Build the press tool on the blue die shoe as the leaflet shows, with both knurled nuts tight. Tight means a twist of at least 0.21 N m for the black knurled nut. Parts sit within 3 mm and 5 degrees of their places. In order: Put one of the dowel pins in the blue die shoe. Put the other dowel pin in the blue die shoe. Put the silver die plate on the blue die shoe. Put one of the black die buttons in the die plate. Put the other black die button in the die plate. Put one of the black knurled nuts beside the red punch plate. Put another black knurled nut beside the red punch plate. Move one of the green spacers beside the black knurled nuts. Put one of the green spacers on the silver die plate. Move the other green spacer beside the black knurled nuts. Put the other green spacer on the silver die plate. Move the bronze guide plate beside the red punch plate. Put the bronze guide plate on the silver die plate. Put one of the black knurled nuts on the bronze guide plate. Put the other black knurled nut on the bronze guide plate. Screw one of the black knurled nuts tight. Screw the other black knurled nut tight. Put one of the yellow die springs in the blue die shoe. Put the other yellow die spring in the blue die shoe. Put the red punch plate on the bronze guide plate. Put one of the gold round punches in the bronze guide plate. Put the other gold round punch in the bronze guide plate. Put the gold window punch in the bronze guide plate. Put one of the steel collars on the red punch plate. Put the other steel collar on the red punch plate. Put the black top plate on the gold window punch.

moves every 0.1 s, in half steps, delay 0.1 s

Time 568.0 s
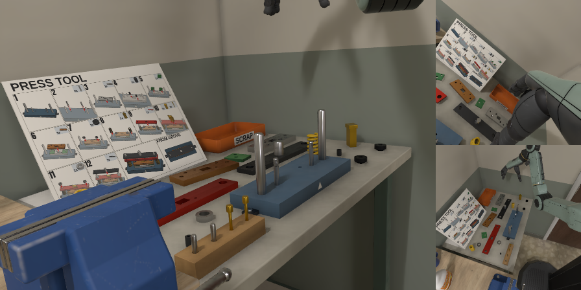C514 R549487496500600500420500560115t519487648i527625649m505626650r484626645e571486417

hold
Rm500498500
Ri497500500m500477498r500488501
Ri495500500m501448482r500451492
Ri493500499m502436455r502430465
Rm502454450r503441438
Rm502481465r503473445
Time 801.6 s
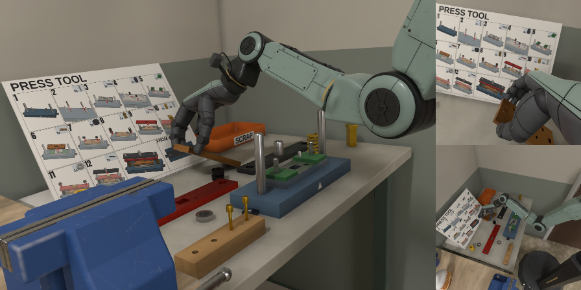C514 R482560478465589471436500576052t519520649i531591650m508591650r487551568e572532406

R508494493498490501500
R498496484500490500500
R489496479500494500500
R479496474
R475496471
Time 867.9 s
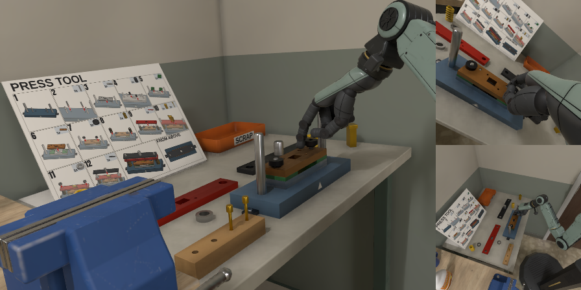C514 R560561455500600500428500570000t541593613i538632645m507548578r487545571e597542362

R521498520
R525500514i497498501
R525500507i497496502
R525500498
R524500490i498494502
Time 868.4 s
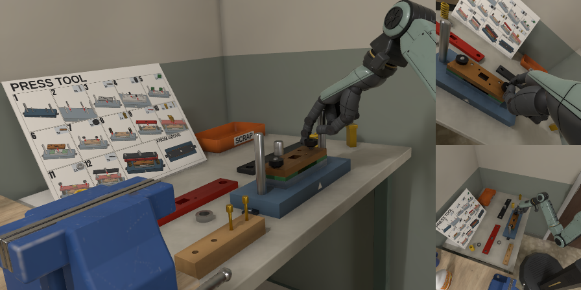C514 R565561460500600500428500570000t541593613i537636644m507548578r487545571e596542366

R521500483
R516500476i501493502
R508502473i502494502
R499500472
R489500474i503497501
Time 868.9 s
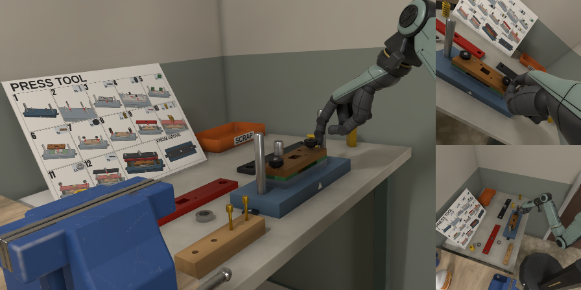C514 R570561456500600500429499571000t541593613i533630645m507548578r487545571e597542361

R482502477
R476502484i505503499
R475500491i505505499
R474500500i505506499
R473500509500500500500
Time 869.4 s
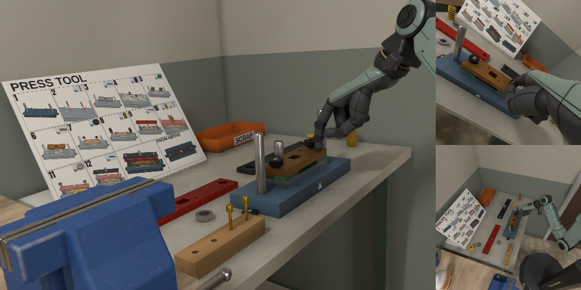C514 R566561451500600500429500570000t541593613i535621648m507548578r487545571e597542357

R477500518i502507498
R485500521i501506498
R494498526i500507497
R502498527i499507497
R510500524i498507497
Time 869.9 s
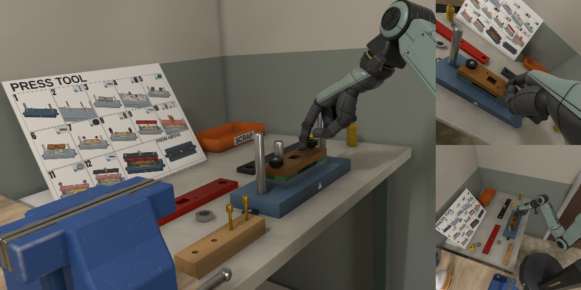C514 R561561455500600500428500570000t541593613i543629646m507548578r487545571e597542362

R517500521i497505498
R521498515i496502499
R524500505i495500500
R523500499i495500500
R522500491i496497502
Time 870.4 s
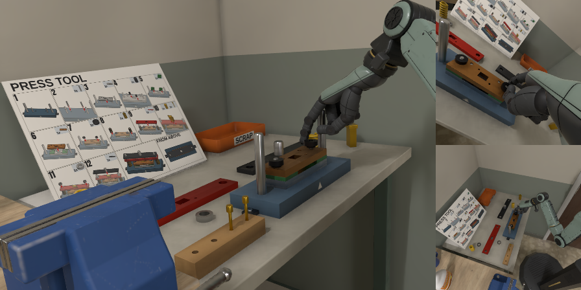C514 R565561460500600500429500570000t541593613i538638642m507548578r487545571e596542366

R517500484i498499501
R513500479i500497501
R506500478i501495502
R498500475i501494502
R489500474
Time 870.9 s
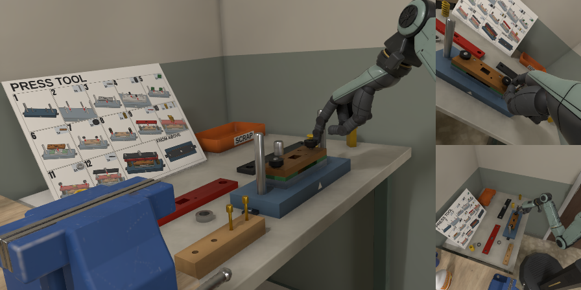C514 R570561456500600500430500571000t541593613i531636643m507548578r487545571e597542360

R483500475i505494503
R476502479i508495503
R468504485i511497502
R463506494i513500500
R466502507i509503499
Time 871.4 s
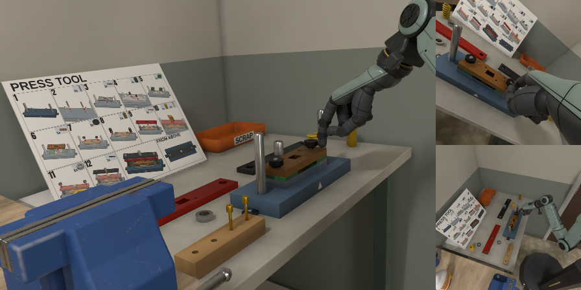C514 R567560451499600501431499572000t541593613i530623649m507548578r487545571e597542356

R475500519i508507498
R485500526i505507498
R494500526i504507497
R501498528i499508497
R507498527i497508497
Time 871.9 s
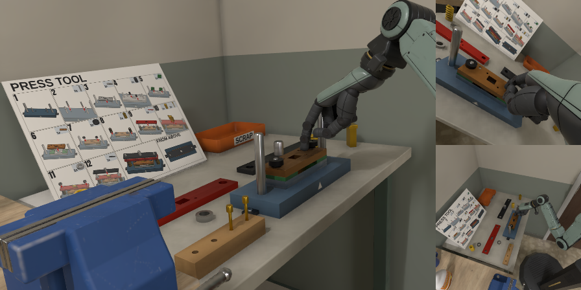C514 R561561455500600500428500570000t541593613i544625647m507548578r487545571e597542361

R514498524i495509497
R522500517i495505498
R526500506i495502499
R525498498i497500500
R520500492i497496502
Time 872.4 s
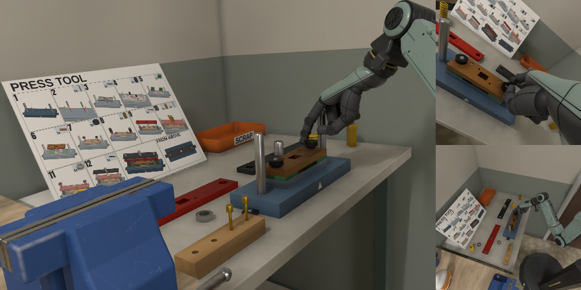C514 R565561460500600500429500570000t541593613i540639642m507548578r487545571e596542365

R518500486i498495502
R513500479i499494503
R507500475i500493503
R499500472i502495502
R489502472i502494502
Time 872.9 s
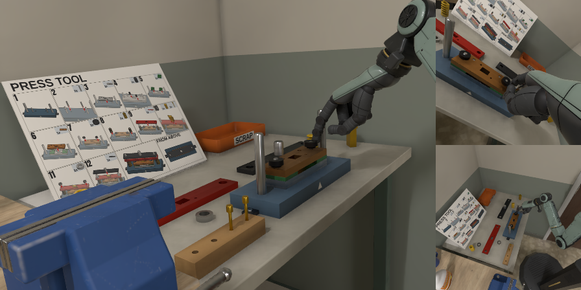C514 R570561456500600500430500571000t541593613i533636643m507548578r487545571e597542361

R482502477i506494502
R484502483i509494502
Ri511496502
R489506494i511499500
Ri506502499
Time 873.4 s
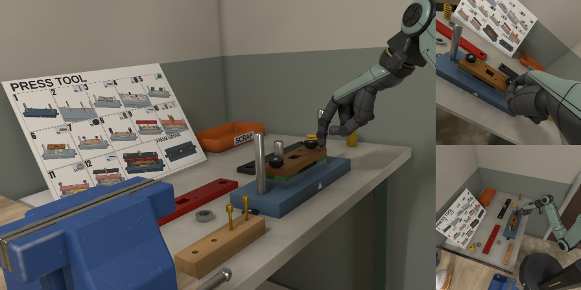C514 R569560451499600501430499572000t541593613i535626647m507548578r487545571e597542356

hold
R489500500i502505499
R480500498i502506499
R475500502i502507498
R474498511i501508497
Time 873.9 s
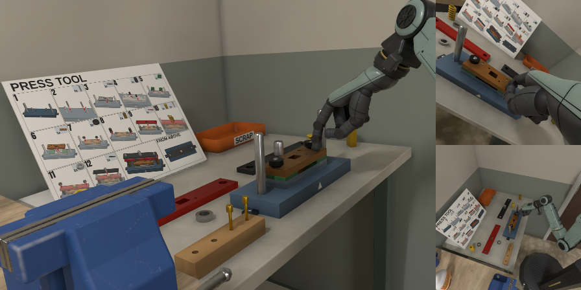C514 R566561451500600500429500570000t541593613i541625647m507548578r487545571e597542357

R479498517i497507498
R487500521i496505498
R496500523i498503499
R503500523i497503499
R508500520i496500500
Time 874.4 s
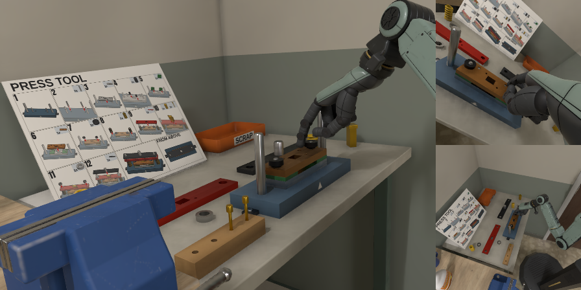C514 R561561455500600500429500570000t541593613i540635644m507548578r487545571e597542362

R515500520i495499500
R521500513i498496501
R524500505i500496502
R523500499
R520500492i501496502
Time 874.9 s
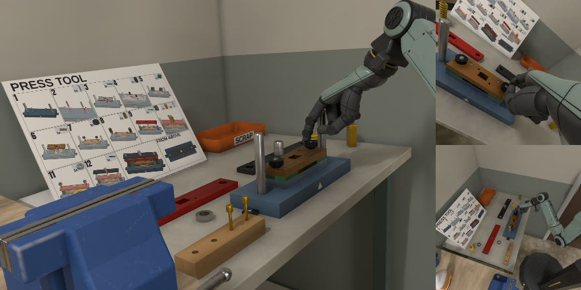C514 R566561460500600500429500570000t541593613i536635644m507548578r487545571e596542366

R517500484i501495502
R514500477
R506500474i502494502
R499500472i503494502
R489502472i504495502
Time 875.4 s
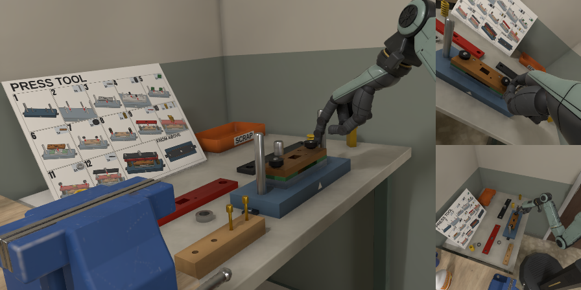C514 R570561456500600500430500571000t541593613i534633645m507548578r487545571e597542361

R480502473i505496501
R473504481i508499500
R470504491i506501499
R470500501i505502499
R473500509i504506498
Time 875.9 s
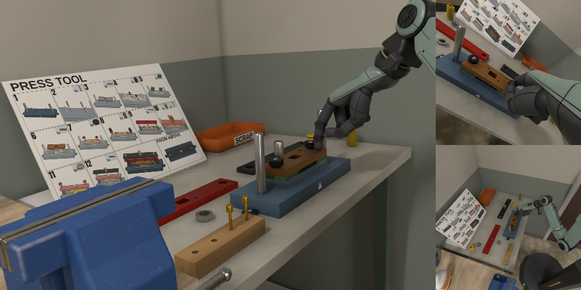C514 R566561451500600500430500571000t541593613i537622648m507548578r487545571e597542357

R479500517i502508498
R485500521i502509497
R491500525
R499498529i500509497
R509498527i497508498
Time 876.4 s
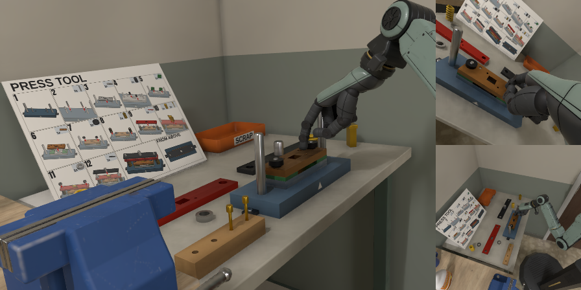C514 R561561455500600500428500570000t541593613i543629645m507548578r487545571e596542363

R517500521
R521500513i495500500
R522500506i496496501
R523500497i496496501
R522500491i498496502
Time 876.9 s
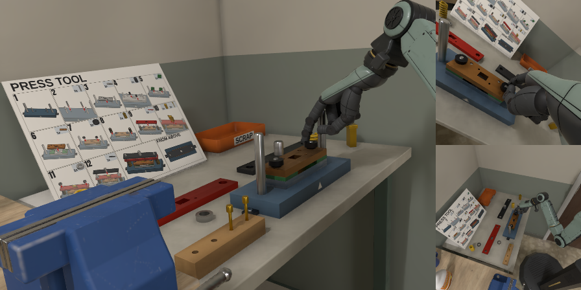C514 R565561460500600500429500570000t541593613i538636643m507548578r487545571e596542366

R520500485
R513500479i500494502
R506500474i501493502
R499500472i502493502
R489502474i503496502
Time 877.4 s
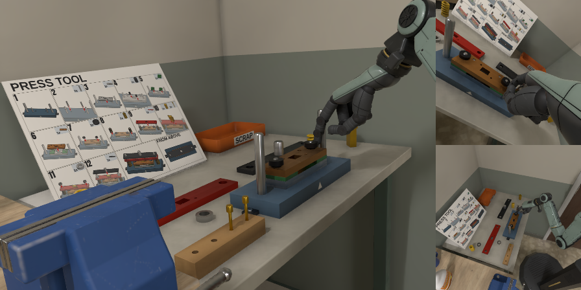C514 R570561456500600500430500571000t541593613i533632645m507548578r487545571e597542361

R480502478i503497501
R473502483i504500500
R473500492i505502499
R473500502i505503499
R473500509i505505499
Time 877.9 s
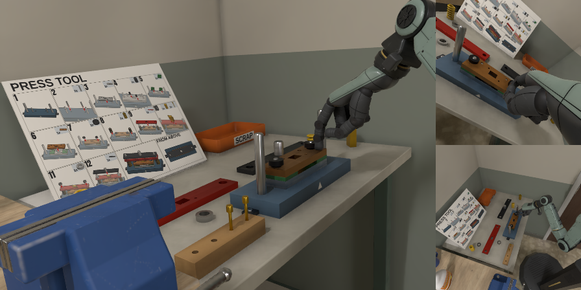C514 R566561451500600500429500571000t541593613i534621648m507548578r487545571e597542357

R477500518i503509497
R484500524i501508498
R492498527i501509497
R501498528i501510497
R509500527i499510497
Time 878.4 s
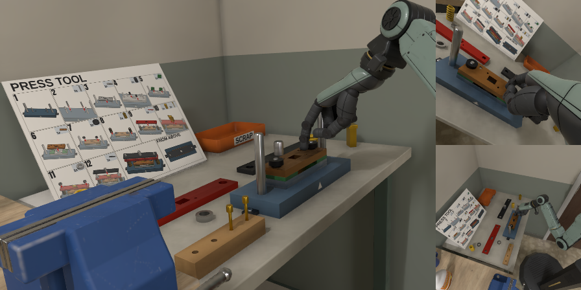C514 R561561455500600500428500570000t541593613i543629646m507548578r487545571e596542363

R516498524i497506498
R521498513i494502500
R522500506i496497501
R522500500i497497501
R520500492
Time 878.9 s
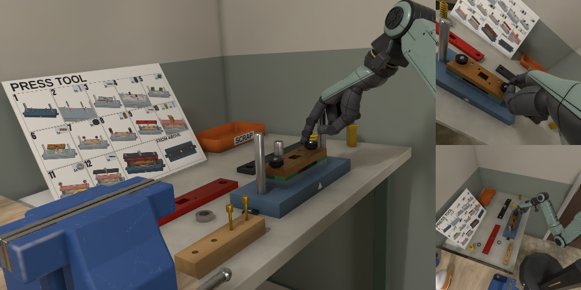C514 R566561459500600500429500570000t541593613i538637643m507548578r487545571e596542365

R519500483i500495502
R513500479
R505500476i502492503
R498500473i503492503
R489502472i503493502
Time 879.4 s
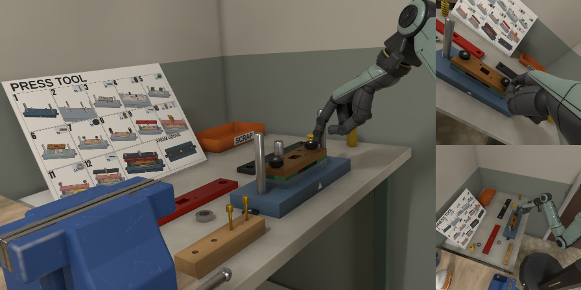C514 R570561456500600500430500571000t541593613i534634644m507548578r487545571e597542361

R483502475i504494502
Ri507496501
R488504487i509498501
Ri511499500
Ri512499500
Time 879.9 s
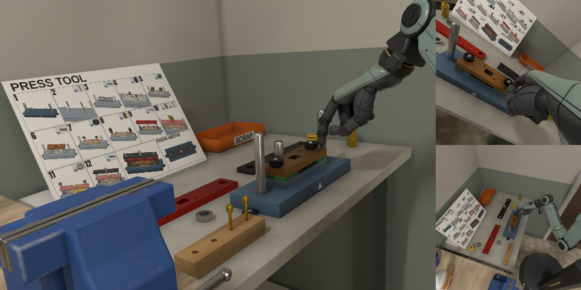C514 R569560453499600501432499573000t541593613i528629646m507548578r487545571e597542357

R488504492i513500500
R478504489i514499500
R469504487i515499500
R462506492i516502499
R458508498i518505498
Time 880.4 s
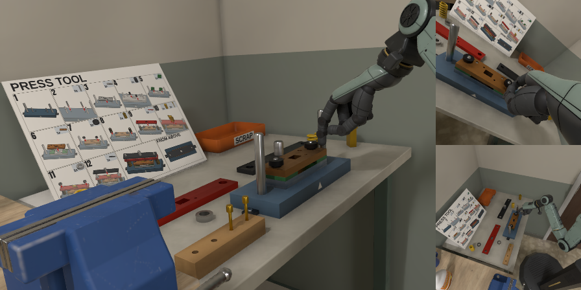C514 R568560453499600502433498574000t541593613i528623647m507548578r487545571e597542356

R456510503i519506498
R458512509i521511497
R464514513i522517495
R472516516i523521494
R479518517i525527492
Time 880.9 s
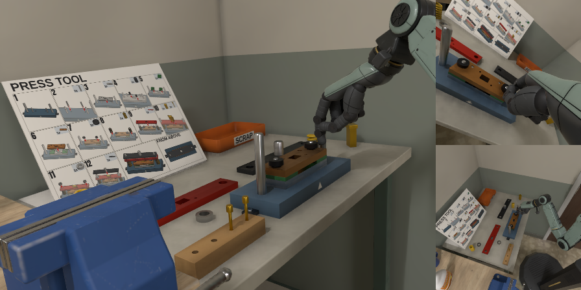C514 R565559456499600503433497575000t541593613i529605651m507548578r487545571e597542360

R485518515i525531491
R492518512i524535490
R499518509i523537488
R500518500i521540486
R500516494i518540484
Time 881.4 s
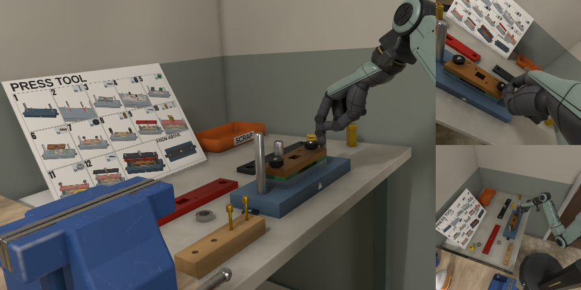C514 R568559459498600502430497572000t542592614i544607650m507548578r487545571e597542364

R498514486i515541481
R492510481i512540479
R487506479i510537479
R480504478i510534479
R471502477i510532479
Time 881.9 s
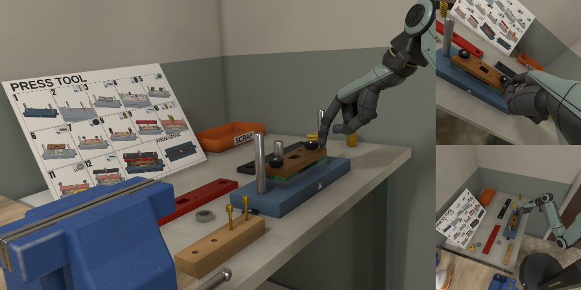C514 R572561455499600501431499572000t541593614i544630645m507548578r487545571e597542359

R464500480i510529481
R457500485i510528482
R453500491
R450500499i515527483
R447502507i521527483
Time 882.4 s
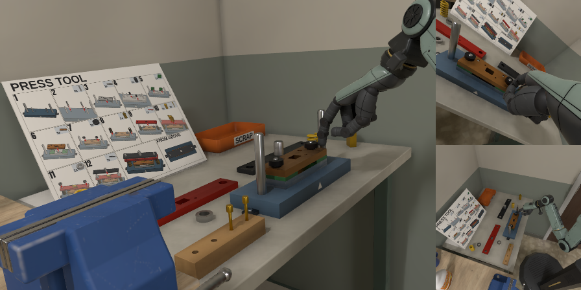C514 R570561451500600500433500574000t541593614i529632644m507548578r487545571e597542356

R448504515i525529482
R451506522i528532481
R455510527i529533482
R461512531i530535482
R467514535i531545476
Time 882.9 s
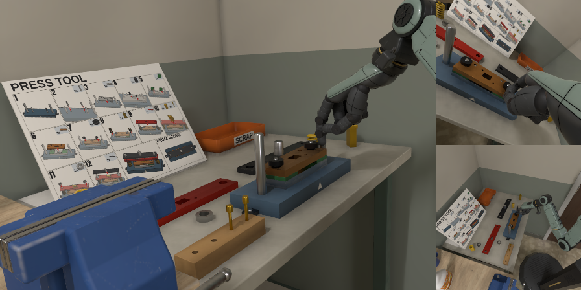C514 R566559454499600502433498575000t541593614i527614650m507548578r487545571e597542359

R469516534i527548475
R469514526i526552475
R468510517i525554474
R467500514i525555474
R467490503i524555475
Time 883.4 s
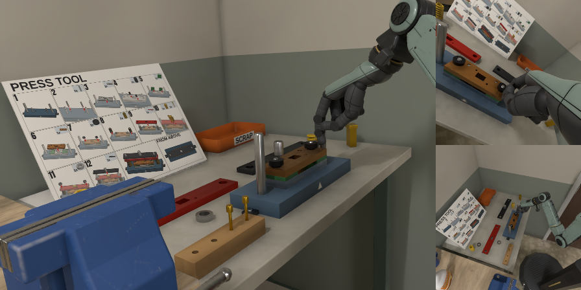C514 R566558460499600501430498572000t542591615i539602651m507548578r487545571e596542366

R461476468i518556475
R457466433i521554475
R459470441i518550476
Ri494500501
R504500498i485486512
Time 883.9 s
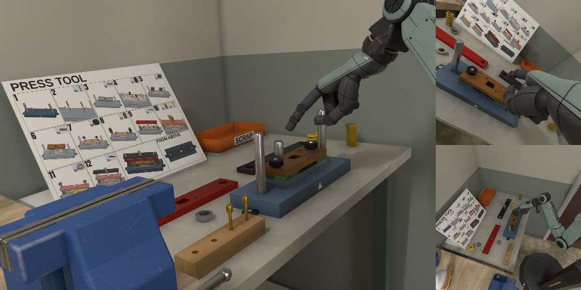C514 R561553450501600501429500571000t541593614i557655629m507548578r487545571e597542361

Ri487484512
Ri491486509
Rt500493509i493490505
Rt496469527i489492505m501501504r500500501
R500500500t488425537i487492504m501501506r500501504
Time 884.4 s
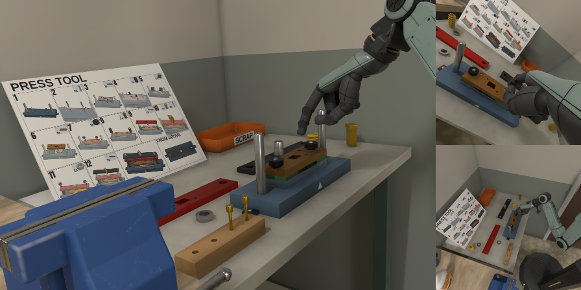C514 R561553450500600500429500570000t541591615i538635644m507548578r487545571e597542361

R501500502t484412525i486492503m501503510r500503507
R498500501t484437509m500503508r500503507
Rt488462496i494497501
Rt494482496m500502502
Rm500501501
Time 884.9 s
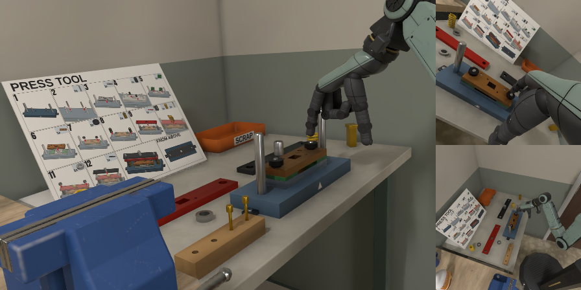C514 R561553450500600500429500570072t522497650i521625648m508551589r487548579e597542361

Rt499496499
hold
hold
Rt500502501i500494502
Rt500505501i500490501
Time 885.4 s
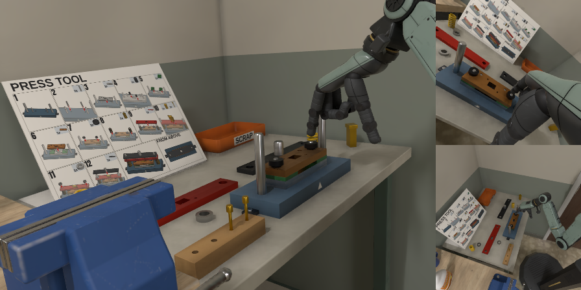C514 R561553450500600500429500570082t520487648i519625648m508552589r487548579e597542361

Rt500508501i500488501
Rt499510501i500490500
Rt499510500i500491500
Rt500511500i500490500
Rt500510499i500489493
